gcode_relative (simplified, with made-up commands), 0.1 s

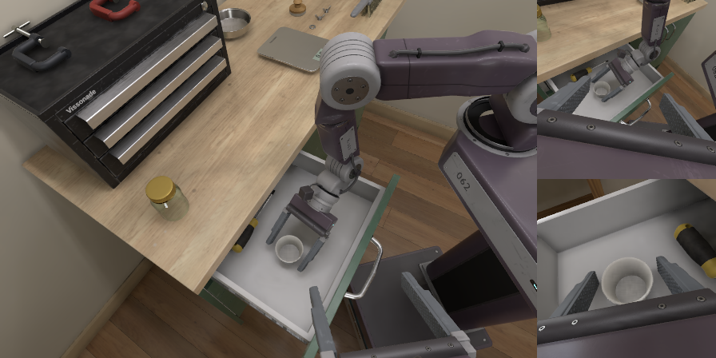R 474 -146 797, 65 46 -61, 58 -82 0, 92. L 414 27 1114, -9 -78 -62, -100 9 3, 110. Camera 523 79 1517, -6 -53 -85, -97 21 -6

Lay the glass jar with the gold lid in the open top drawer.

T1 G91 G1 X-0.1 Y-0.1 Z19.4
